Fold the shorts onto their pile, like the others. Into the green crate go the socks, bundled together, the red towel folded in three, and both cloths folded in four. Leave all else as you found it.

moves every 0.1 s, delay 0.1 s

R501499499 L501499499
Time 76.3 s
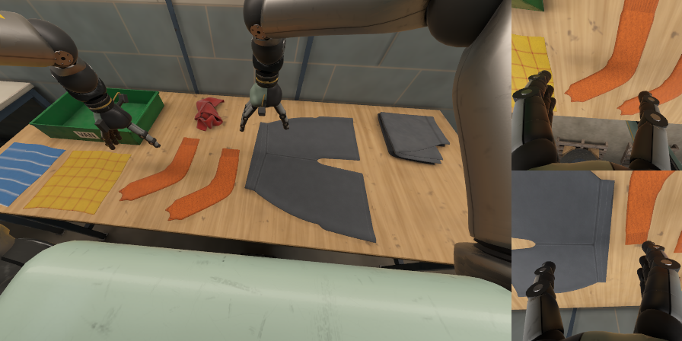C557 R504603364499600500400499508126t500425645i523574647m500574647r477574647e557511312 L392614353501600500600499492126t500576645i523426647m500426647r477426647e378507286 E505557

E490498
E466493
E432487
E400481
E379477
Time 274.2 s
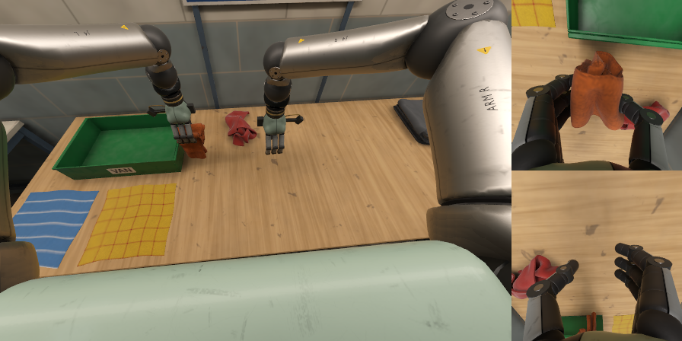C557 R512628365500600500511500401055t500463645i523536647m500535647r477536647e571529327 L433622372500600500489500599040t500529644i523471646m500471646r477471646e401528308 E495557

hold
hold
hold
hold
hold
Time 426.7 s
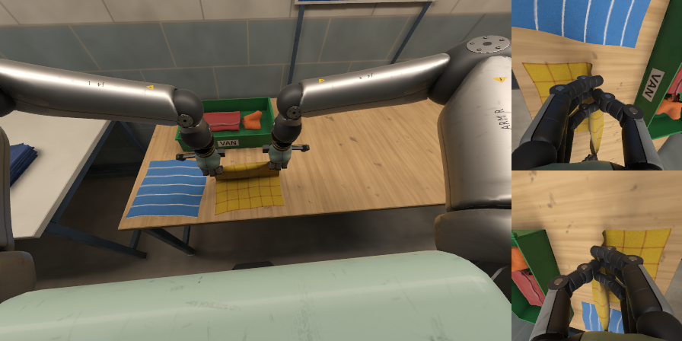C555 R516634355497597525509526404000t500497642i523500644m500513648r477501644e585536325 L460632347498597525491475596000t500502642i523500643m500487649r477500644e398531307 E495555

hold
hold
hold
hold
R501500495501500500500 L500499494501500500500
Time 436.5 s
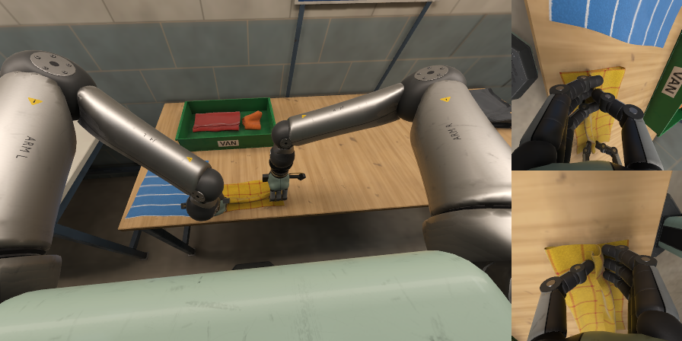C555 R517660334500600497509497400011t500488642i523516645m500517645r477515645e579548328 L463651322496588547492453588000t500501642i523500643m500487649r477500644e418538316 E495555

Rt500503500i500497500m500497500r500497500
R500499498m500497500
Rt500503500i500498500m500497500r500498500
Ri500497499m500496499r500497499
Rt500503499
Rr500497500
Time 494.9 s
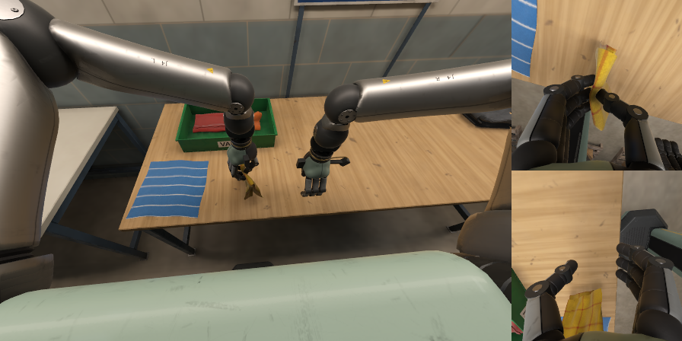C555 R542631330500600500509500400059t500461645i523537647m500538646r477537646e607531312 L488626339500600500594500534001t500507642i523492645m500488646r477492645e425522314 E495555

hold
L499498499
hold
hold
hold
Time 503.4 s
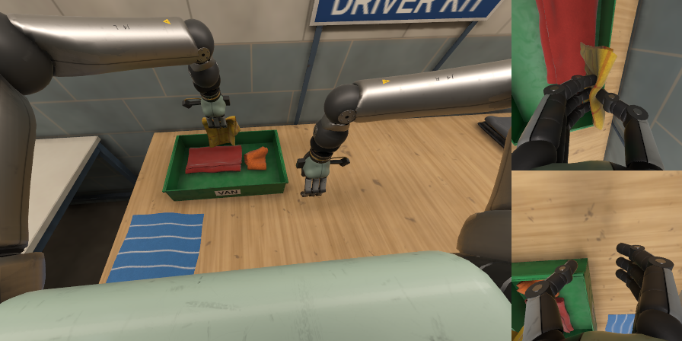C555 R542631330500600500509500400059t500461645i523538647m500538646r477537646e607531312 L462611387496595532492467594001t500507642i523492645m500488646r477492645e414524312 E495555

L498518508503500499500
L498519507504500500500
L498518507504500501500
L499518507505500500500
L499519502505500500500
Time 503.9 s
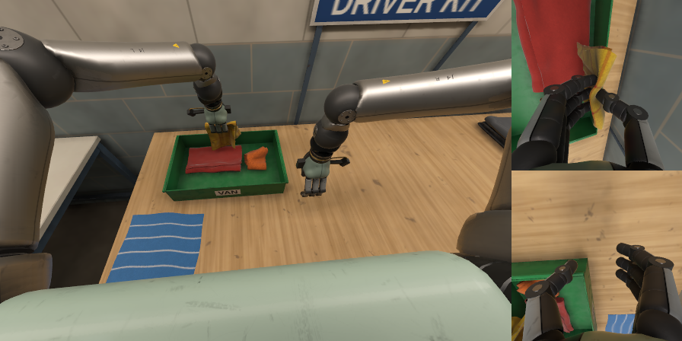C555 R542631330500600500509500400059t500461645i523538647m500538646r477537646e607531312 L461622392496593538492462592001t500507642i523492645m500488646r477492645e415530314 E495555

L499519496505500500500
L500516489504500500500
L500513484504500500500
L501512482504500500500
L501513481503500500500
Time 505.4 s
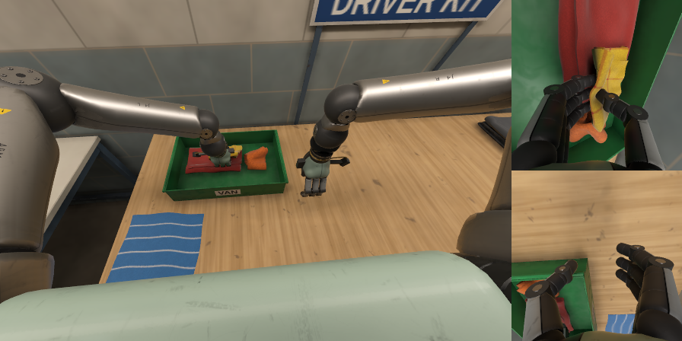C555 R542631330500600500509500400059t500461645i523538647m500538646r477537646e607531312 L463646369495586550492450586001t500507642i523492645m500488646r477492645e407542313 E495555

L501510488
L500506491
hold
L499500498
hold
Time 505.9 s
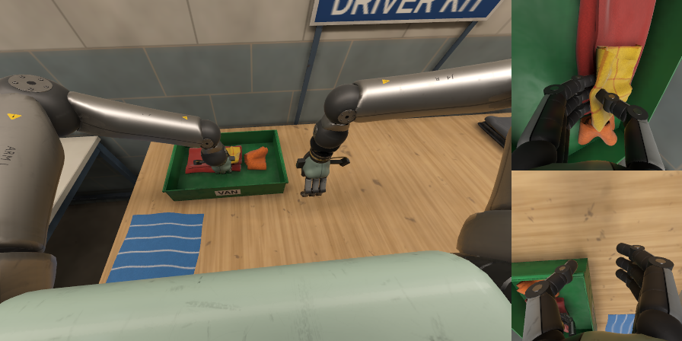C555 R542631330500600500509500400059t500461645i523538647m500538646r477537646e607531312 L464650365495586550492450586001t500507642i523492645m500488646r477492645e407545314 E495555

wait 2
Lt500495498
Lt500498499i500500501m500504499r500499500
Lt500504501i500496501m500500499r500496501
Lt500508502i500494501m500498500r500494501
Lt500508502i500495501m500497500r500495501
Lt500506502r500497501
L500499499499501500500t500504501i500498500r500498500
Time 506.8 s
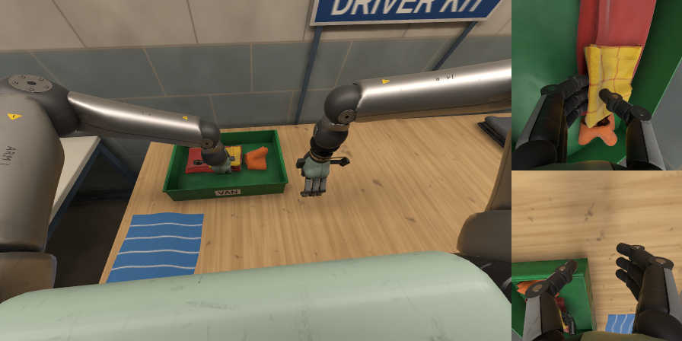C555 R542631330500600500509500400059t500461645i523538647m500538646r477537646e607531312 L464650365495586550492450586009t500514644i523487646m500486646r477487646e407545314 E495555

L500500498494500499500t500504500i500497500m500497500r500497500
L499500496488500499500t500502500m500498500r500498500
L499500495485500499500t500505500i500495500m500496500r500495500e504495501
L500499496485500498500t500502500i500498500m500498500r500498500
L500499496485500499500t500505500i500495500m500495500r500495500
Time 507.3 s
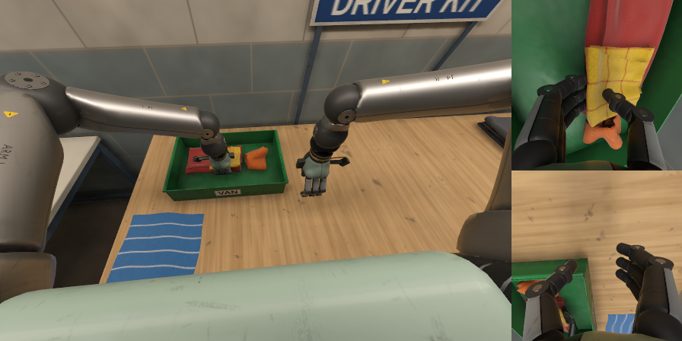C555 R542631330500600500509500400059t500461645i523538647m500538646r477537646e607531312 L464651363497594534492466594018t500519645i523483646m500483646r477483646e407544314 E495555

L500500495484500499500t500502500i500498500m500498500r500498500
L500499495484500499500t500505500i500495500m500495500r500495500
L500498496485499498500t500502500i500498500m500498500r500498500
L500498496485499498500t500505500i500496500m500495500r500495500
L500498496485500499500t500506500i500495500m500495500r500495500
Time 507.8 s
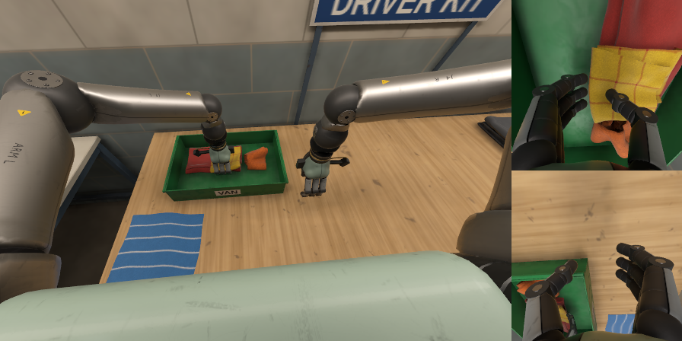C555 R542631330500600500509500400059t500461645i523538647m500538646r477537646e607531312 L464651361500600505491495599027t500523645i523478646m500478646r477478646e412544315 E495555

L501498493489500499500
L500499490494500500500
L500499488497500500500
L500498487497500500500
L500499488497500500500
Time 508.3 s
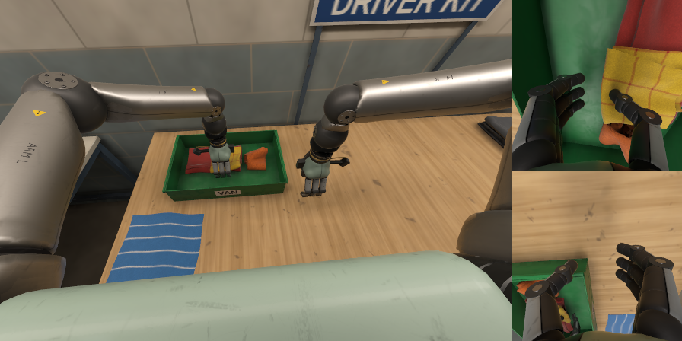C555 R542631330500600500509500400059t500461645i523538647m500538646r477537646e607531312 L464650356501599490491510599037t500528645i523473646m500473646r477473646e416546317 E495555

L500498489497500499500
L500494490
L500487491t500502500i500498500m500498500r500498500
L497478492
L494470492m500498500e492479495
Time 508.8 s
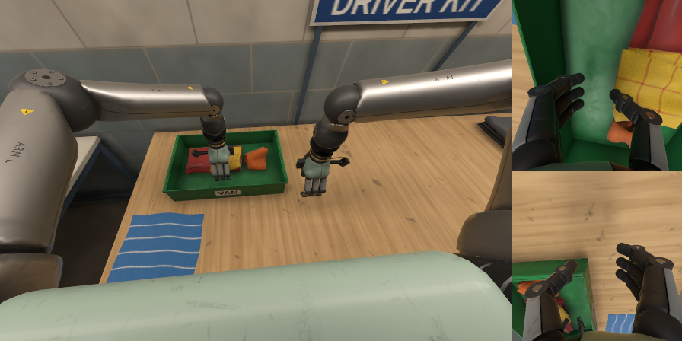C555 R542631330500600500509500400059t500461645i523538647m500538646r477537646e607531312 L465646351502599487491513599039t500529645i523472646m500472646r477472646e414544316 E495555

L490464490t500503500i500496500m500496500r500496500e492467492
L486462489t500502500i500498500m500498500r500498500e487468489
L482466487t500505500i500495500m500496500r500495500e484476488
L479473486t500502500i500499500m500499500r500499500e483479487
L482481488t500505500i500496500m500496500r500496500e486485489
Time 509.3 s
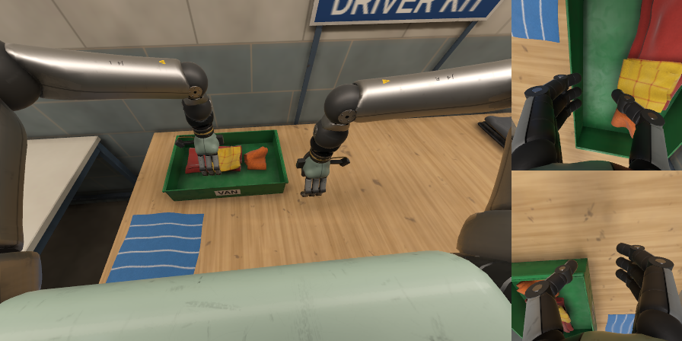C555 R542631330500600500509500400059t500461645i523538647m500538646r477537646e607531312 L458628346501599487491513599047t500533645i523468646m500468646r477468646e405529310 E495555

L487489492i500496500m500496500r500496500e491492493
L493495495
Lt500502500
hold
hold
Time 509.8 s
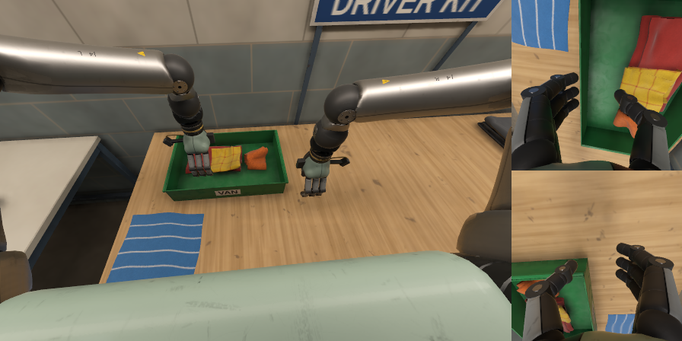C555 R542631330500600500509500400059t500461645i523538647m500538646r477537646e607531312 L453624343502599487491513599054t500537645i523464646m500465646r477464646e400524306 E495555

hold
B494503500
B484507500
L499498497500500500500 B473512500
B464517500
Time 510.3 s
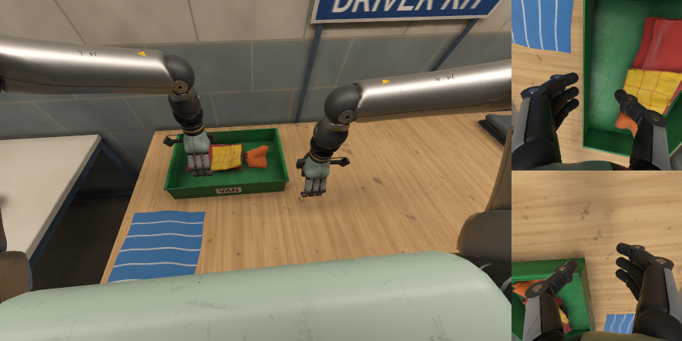C556 R542631329500600500509500400059t500461645i523538647m500538646r477537646e607531311 L453624342501599486491514599055t500537645i523464646m500465646r477464646e400524305 E495555

B456521500
B448524501
B444525501
B441526500
B442527500
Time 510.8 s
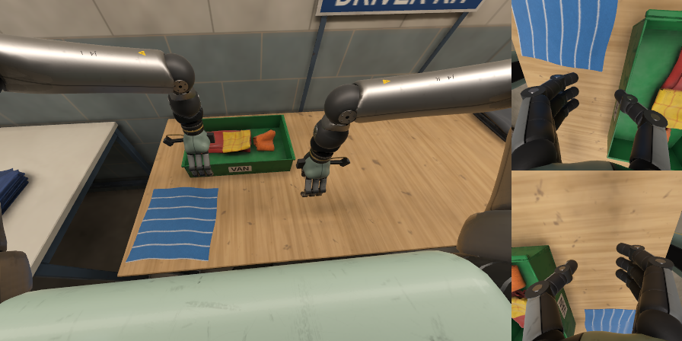C555 R542631330500600500509500400059t500461645i523538647m500538646r477537646e608531315 L453624343501599486491514599055t500537645i523464646m500465646r477464646e402524309 E495555

B445525500
B449523500
B454521500
B463517501
B473513501
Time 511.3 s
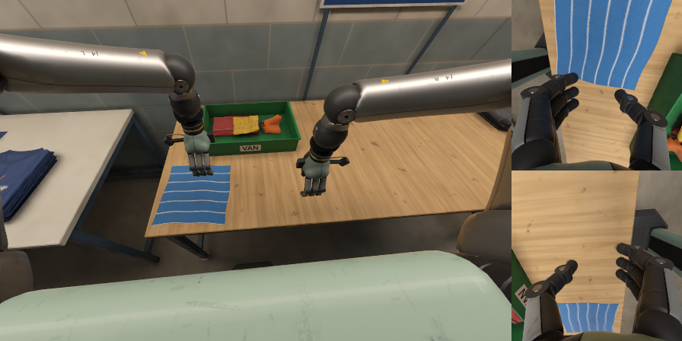C555 R542631331500600500509500400059t500461645i523538647m500538646r477537646e608531315 L453623344501599486491514599055t500537645i523464646m500465646r477464646e402525309 E495555

B483508500
hold
hold
hold
hold
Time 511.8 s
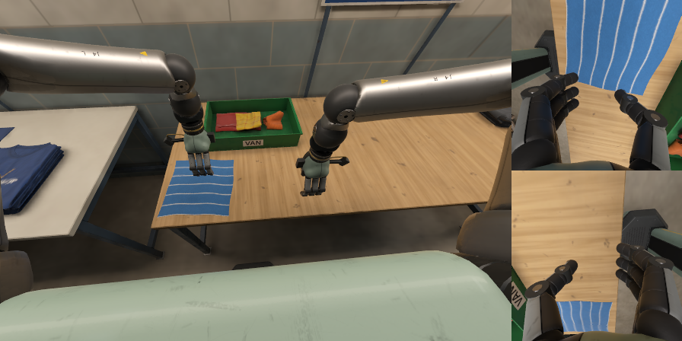C555 R542631331500600500509500400059t500461645i523538647m500538646r477537646e607531312 L453624344501599486491514599055t500537645i523464646m500465646r477464646e401525306 E495555

hold
hold
hold
hold
hold
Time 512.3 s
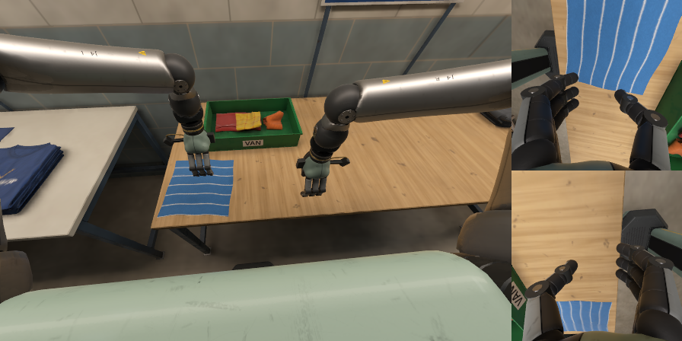C555 R542631330500600500509500400059t500461645i523538647m500538646r477537646e607531312 L453623343501599486491514599055t500537645i523464646m500465646r477464646e401524307 E495555

hold
R491499500 L495499499501500500500
R481499502 L489499499t500501500m500499500
R469500506500501500500 L482501499502500500500
R460501508 L477503500503500500500i500499500r500499500
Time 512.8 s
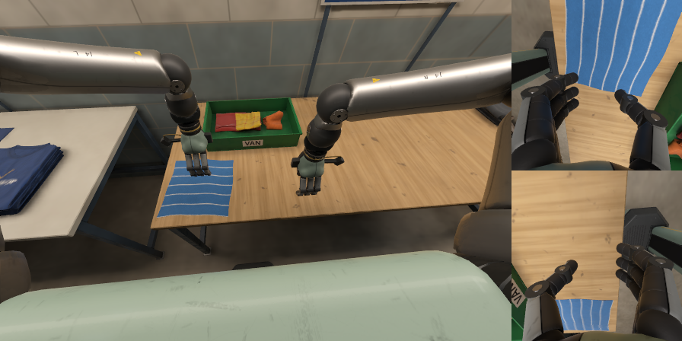C555 R536631331500600500509500400059t500461645i523538647m500538646r477537646e603531315 L450624343501599487491513599055t500537645i523464646m500464646r477464646e399524306 E495555

R456502509500501500500 L476505501503501500500
R455503508501502500500e455500520 L476506500503501500500t500501500m500499500
R456504508 L476507500503500500500
R456504508 L477508500503500501500t500501500i500499500m500499500r500499500
R457505508500501500500 L478510499503501501500
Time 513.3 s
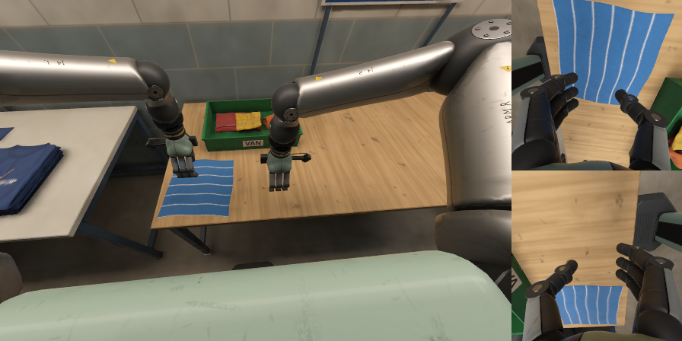C555 R513633336501600500507500400059t500461645i523538647m500538646r477537646e581531325 L437627344501600493492507599057t500538645i523464646m500464646r477464646e390526300 E495555

R458506509500502500500t500499500i500501500m500501500r500501500 L478511500503501500500t500501500i500499500m500499500r500499500
R458507508 L478512500503500500500
R457508508501501501500 L478513500503500501500t500502500i500499500m500499500r500499500
R457509508501502501500e456508502 L479514500503501501500
R459510508t500499500 L480515501i500499500m500499500r500499500
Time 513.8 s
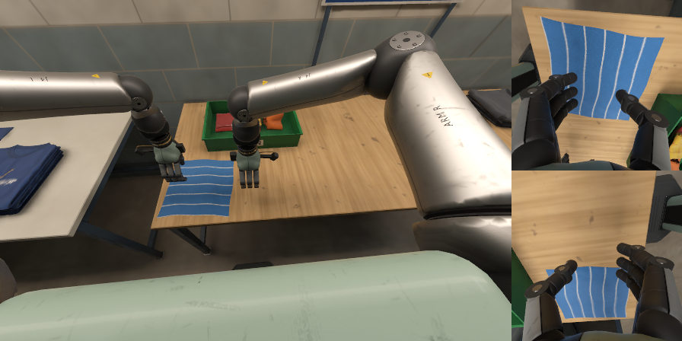C555 R489637341500600500504500400060t500460645i523538647m500538646r477538646e558536330 L425634345500600498493502600059t500539645i523463646m500463646r477463646e383530295 E495555

R460513508500501501500 L481518500
R461517507499502501500 L483521501500501500500t500501500i500498500m500498500r500498500e493517498
R462521507 L483525501499501500500e495520500
R466522507500501500500i500501500m500501500r500501500 L484526500499501500500
R475517504500501500500 L489519499
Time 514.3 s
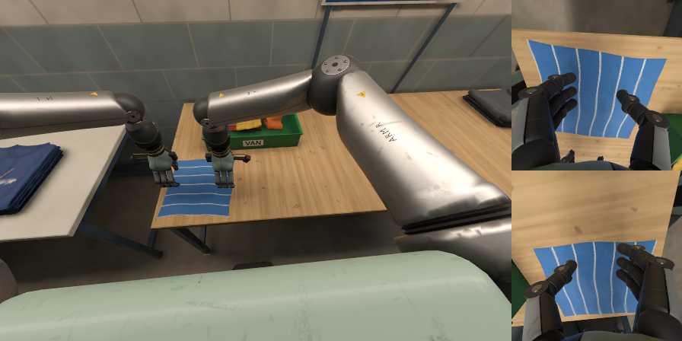C555 R467647345500600498501498400061t500460645i523538647m500538646r477538646e534543328 L415646346500600498494502600061t500540645i523461646m500461646r477461646e378537293 E495555

R485510502 L494511499
R494504500 L499505499
L501500499
hold
hold
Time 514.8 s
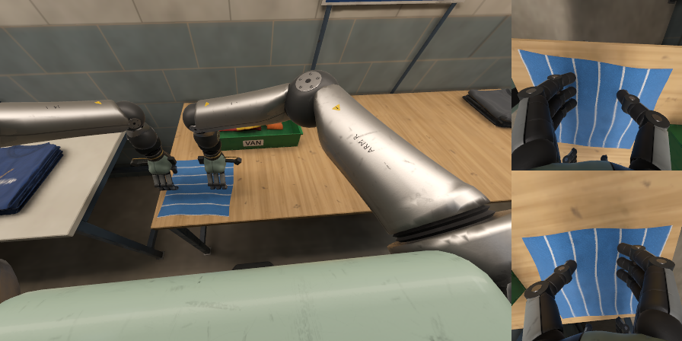C555 R461651346501600498500498400062t500460645i523539647m500539646r477539646e524548325 L412651346500600498495502600062t500540645i523461646m500461646r477461646e378540293 E495555

hold
hold
R502499499 L502499499
R503499499 L503498499
hold
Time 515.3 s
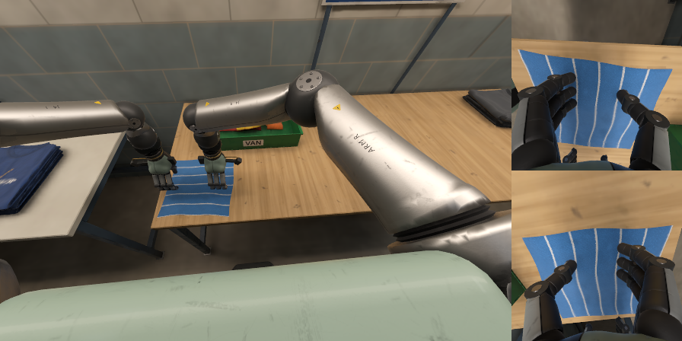C555 R461651346500600498500498400062t500460645i523539647m500539646r477539646e525548325 L412651346500600498495502600062t500540645i523461646m500461646r477461646e378540293 E495555

hold
hold
R501502499 L503502499
R500506499500501500500 L505506499
R499511499 L506510499500499500500
R499515499500501500500 L507513498
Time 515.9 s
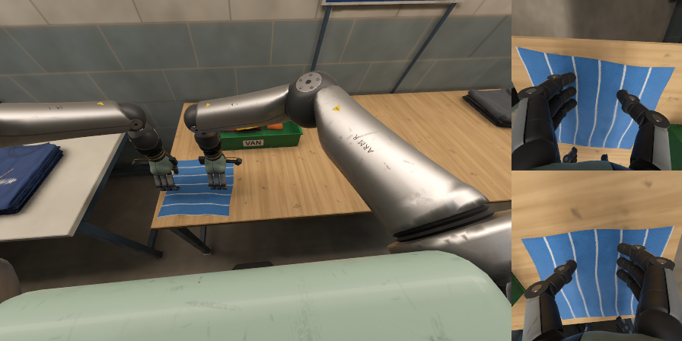C555 R461652346500600498500498400062t500460645i523539647m500539646r477539646e524549325 L413652346500600498495502600062t500540645i523461646m500461646r477461646e378541294 E495555

R500517499 L505516498
R501516499501501501500 L503516498500499500500
R501512498 L502512499
R501507499t500502500i500498500m500498500r500498500 L501507499t500498500i500502500m500502500r500502500
R501503499500500500500t500503500m500499500r500499500 L501502499i500501500m500501500r500501500
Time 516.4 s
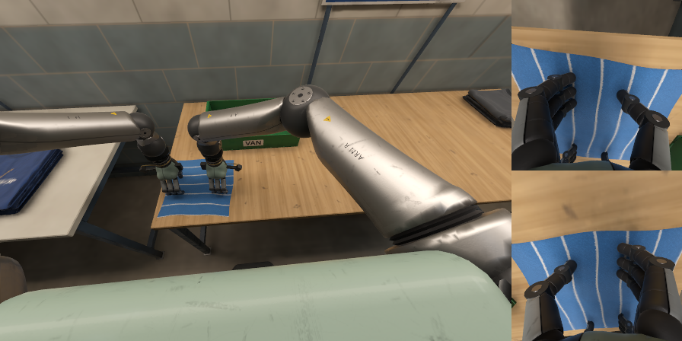C555 R460661346500600498498498400062t500460645i523539647m500539646r477539646e523555324 L415661345501600498493502600062t500540645i523461646m500461646r477461646e380546296 E495555

Rt500507499i500497500m500497500r500497500 Lt500494500i500503500m500503500r500503500
Rt500511499i500494500m500494500r500494500 Lt500497500
Rt500512498i500493499m500493499r500493499 Lt500498500i500501500m500501500r500501500
Rt500510498i500493499m500493499r500493499 Lt500494500i500503500m500503500r500503500
R501500499500500500500t500509498i500493499m500493499r500493499 Lt500490499i500505500m500505500r500505500
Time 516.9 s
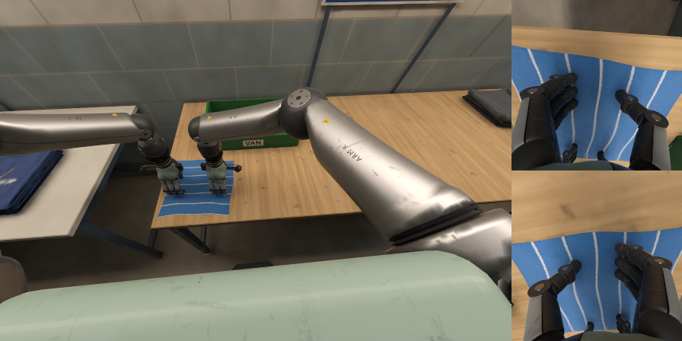C555 R460662346500600498498498400048t500469644i523534646m500534646r477534646e522556324 L415661346500600499493501600057t500538645i523463646m500463646r477463646e380546296 E495555

Rt500507499i500493500m500494500r500493500 L501501498498500500500t500488499i500506500m500506500r500506500
Rt500506499i500494500m500494500r500494500 Lt500489498i500506499m500506499r500506499
R502499500500500500500t500505500i500495500m500495500r500494500 Lt500491498i500506499m500507499r500507499
Rt500504500i500495500m500495500r500495500 Lt500492498i500506499m500507499r500506499
Rt500502500i500497500m500497500 Li500506500m500506500r500506500
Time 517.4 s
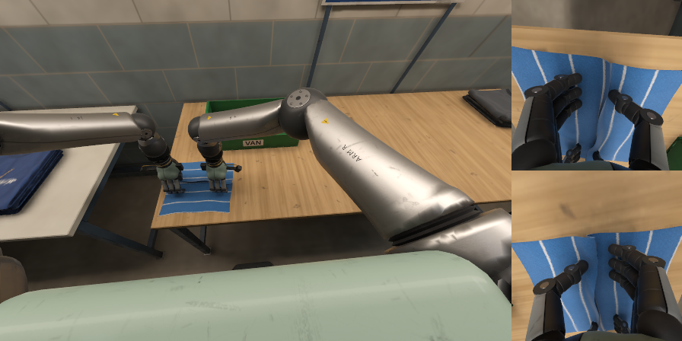C555 R460662346500600497498497400029t500479642i523525646m500525646r477525645e522556324 L415661346500600498493502600037t500526643i523471646m500471646r477471646e380547297 E495555

Rt500500501 Lt500495500i500505500m500505500
R501500499t500498502 Lt500496500i500504500m500504500r500504500
Ri500500501m500500501r500500501 Lt500499501
Rt500498501
R501500499499500500500 Lt500502502i500500501m500500501r500501501
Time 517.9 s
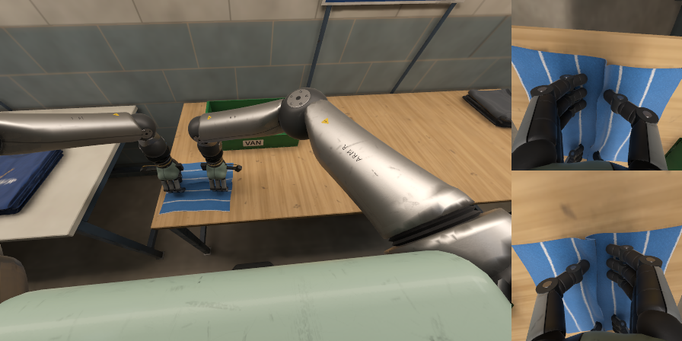C555 R460662346500600498498498400025t500480643i523522646m500522646r477522646e522556324 L415661346500600497493503600024t500519642i523478645m500478645r477477645e381547297 E495555

Rt500498501i500499500 Lt500503502r500500501
Rt500498501
Rt500497501i500501500 Lt500504501
R500500499t500498501i500501500 Lt500502501i500502500m500502500r500502500
Rt500502500i500498500m500498500r500498500 L502501499499500500500t500499501i500501500m500501500r500501500
R500501499499500500500t500506498i500496499m500496499r500496499 Lt500495499i500503499m500503499r500503499
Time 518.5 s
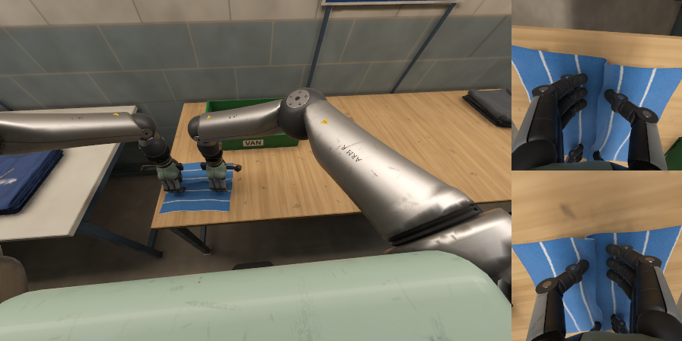C555 R460662346500600497498497400026t500479644i523522646m500522646r477522646e522556324 L415661346500600497493503600025t500521644i523478646m500478646r477478646e381547297 E495555

Rt500509498i500494499m500495499r500495499 L502501499499500500500t500492498i500505499m500505499r500505499
R500500499t500508498m500495499r500495499 Lt500492498
Ri500496499m500496499 L501500498i500504499m500504499r500504499
Rt500505499i500496499m500496499r500496499 Lt500495499i500503500m500503500r500503500
Li500503500m500503500r500503500
